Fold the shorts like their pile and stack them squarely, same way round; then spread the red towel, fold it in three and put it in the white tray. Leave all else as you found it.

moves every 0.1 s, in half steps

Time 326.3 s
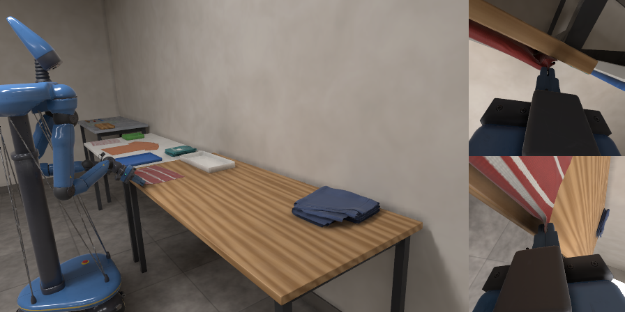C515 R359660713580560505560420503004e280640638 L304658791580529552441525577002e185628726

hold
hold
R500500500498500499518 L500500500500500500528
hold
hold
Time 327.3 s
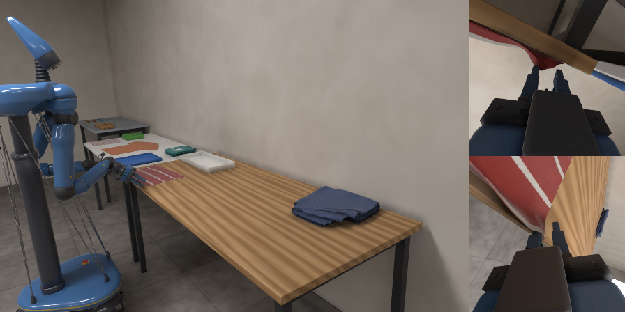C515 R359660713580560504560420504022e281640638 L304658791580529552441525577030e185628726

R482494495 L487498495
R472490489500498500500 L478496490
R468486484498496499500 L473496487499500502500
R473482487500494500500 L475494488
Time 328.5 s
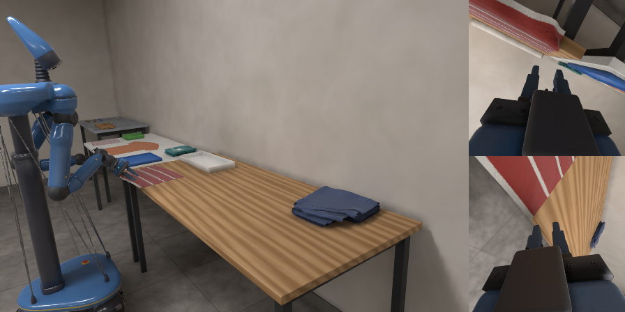C515 R351649707574566514563425519022e277637630 L293650786577539551438527573030e177621721

R506488494496494502500 L500482500496500502500
R504492498 L500490500
hold
hold
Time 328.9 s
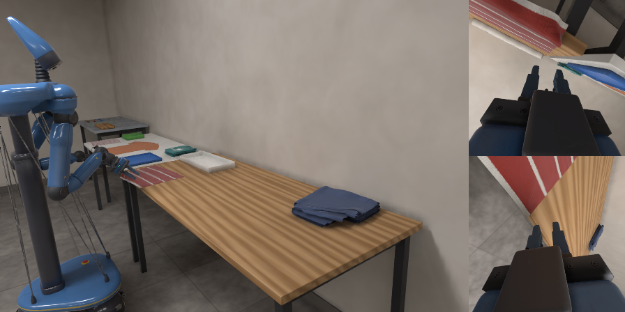C515 R352647707573567515563426522022e276638631 L293648786577540550438528573030e177621720

hold
hold
hold
L502500501
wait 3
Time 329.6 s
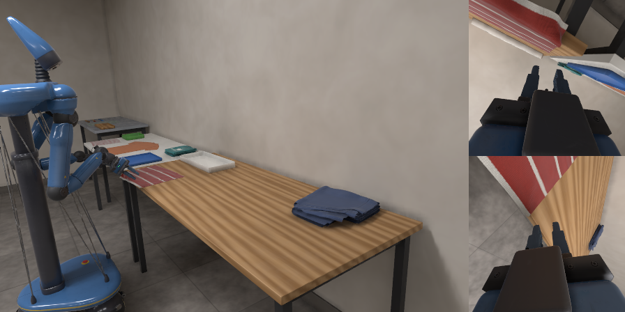C515 R352647707573567515563426522022e276638631 L293648786577540550438528573030e178621720

R500500500502502501515 L504498500499498502508
R500500500503504502500 L511496502
R501500503505504503500 L515494502496502502500
R501500503507504504500 L517492503
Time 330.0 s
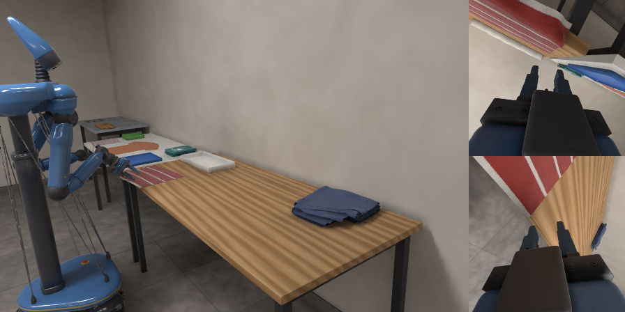C515 R352647707572568515565426518037e276638632 L296647787576542549437528573038e179623722

R502498501509506505500 L522490501498500503500
R503498502510508506500 L526492499497500505500
R502500504512508507500 L531490499497502505500
R501500505512508507500 L535490499496502507500
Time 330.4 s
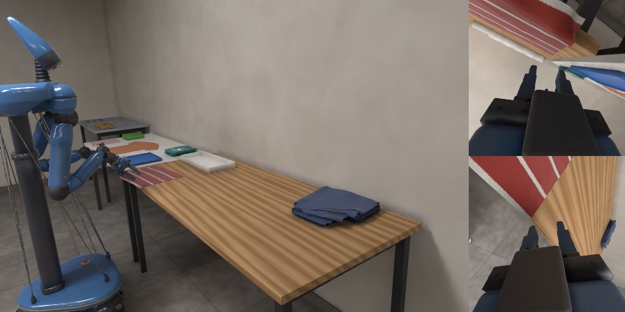C515 R352647707570570517570429508037e276638633 L302645787575546548437527572038e184628728

R502498504513510510500 L542488499496502507500
R504498505515512511500 L546488496496502507500
R503500506516512509500 L550490494495502509500
R503502506516512509500 L552490493495504509500
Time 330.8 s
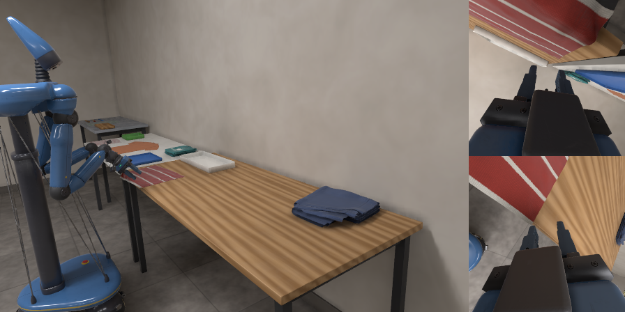C515 R353647709566573519575434493037e276639636 L313642786573552545436526573038e195635736

R504500505516512509500 L552492493493504508500
R504500505516512509500 L553492491493502508500
R503500506516512509500 L555492488495502509500
R503500506517512510500 L555496488495502509500
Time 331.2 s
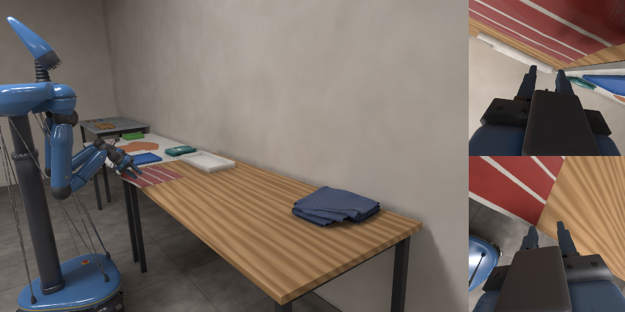C515 R354647710563575522578441478037e276639639 L325641784570559541436525573038e211640743

R503500506517512510500 L555496488496502507500
R503500506516512509500 L556498486496502507500
R501500505515514511500 L556500486495502509500
R501500505514514512500 L559500485497504510500
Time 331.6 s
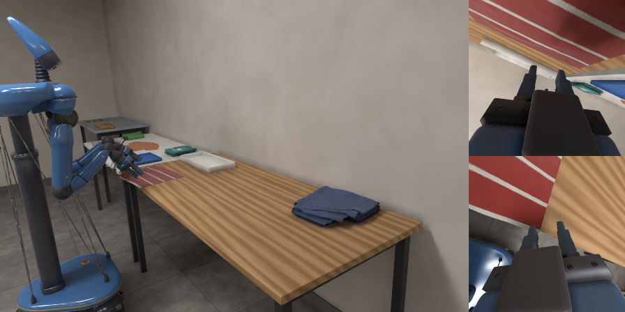C515 R354647711559577525579450465037e276640641 L336641781567563539436524573038e228642747

R504500505512512511500 L564502481498504511500
R503502506510512510500 L569504477497504512500
R503504506509514512500 L571504474499504513500
R501504505509514512500 L573504473500502512500
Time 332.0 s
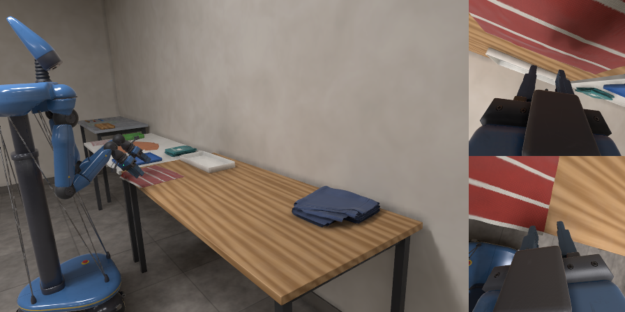C515 R355648713554580525579462452037e278641645 L353642776561570536436518574038e246641749

R501502505509512512500 L575504469500502512500
R500502507509512512500 L576506468499504513500
R502504508509514512500 L577506466499504513500
R502506508509514512500 L576506468500502512500
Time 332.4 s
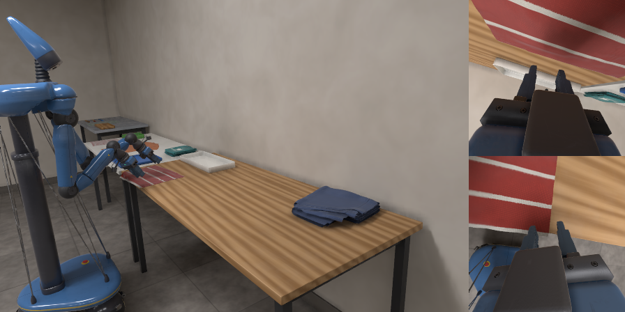C515 R355649714549583526577473442037e281641648 L371643769554576535436511576038e265635748

R502504508509512512500 L573508468500504512500
R500504507509512512500 L570508471500504512500
R500504507509514512500 L563508474500504512500
R500504507509514512500 L559508478498502511500
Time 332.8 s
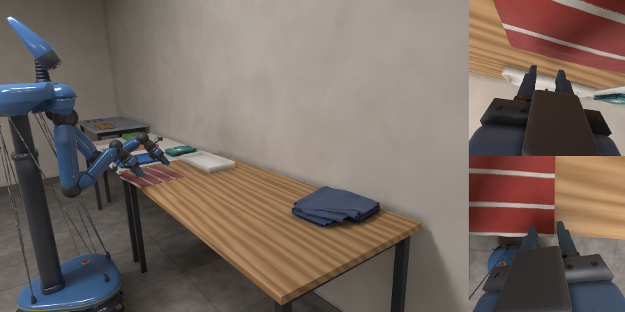C515 R356650716544586527572485432037e283642651 L386645763548581534437505577038e281626745

R503506506507512511500 L553508480498502511500
R503508506506510510500 L548510484499504509500
R503508506504510509500 L544514488499504506500
R501508505504510509500 L539516488497502505500
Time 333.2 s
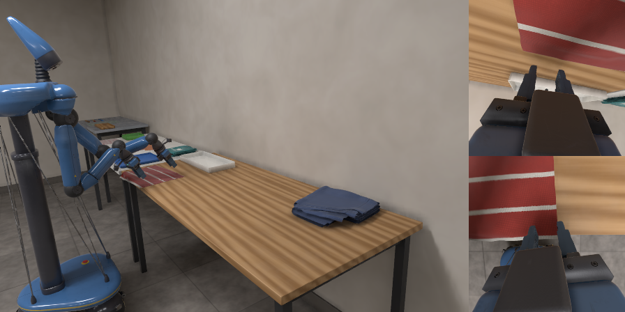C515 R357651718539588527567493426037e285642653 L397648759543584532438501578038e292617744

R501510505503508506500 L535518490497502505500
R502510504501506505500 L530518492498502503500
R502510504501506505500 L525516493498502503500
R502510504501506505500 L521514496498502503500
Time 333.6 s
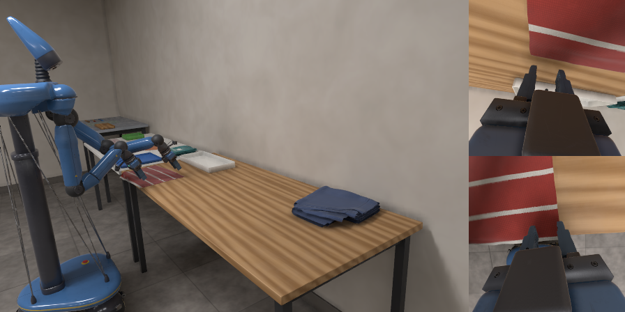C515 R357654718537589527563497422037e286642655 L403652758540586530439500579038e300609744

R500506504502506504500 L515512497
R501506503502504504500 L511512497499500502500
R501506503501502503500 L508508498
R499504502501502503500 L507506500499500502500
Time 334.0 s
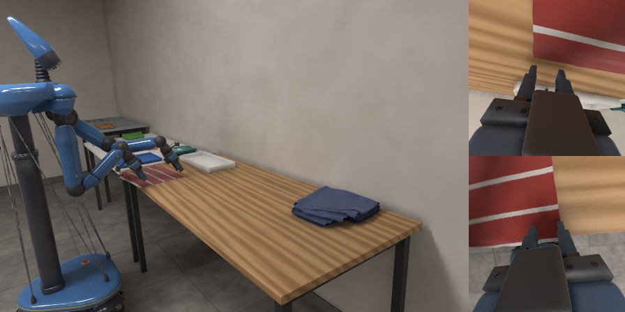C515 R357655719535590527561500421037e287642655 L406655757539587530439500579038e303605743

L504502500
hold
hold
R501506498 L500506500
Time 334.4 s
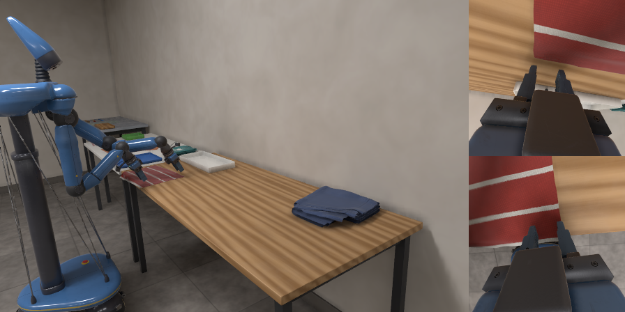C515 R357656719535590527561500420037e287642655 L406655757538588530439500579038e304603743

R501512498 L500514500
R501518498 L500518500
R501522498 L498520499
R502524497 L498522499500498500500
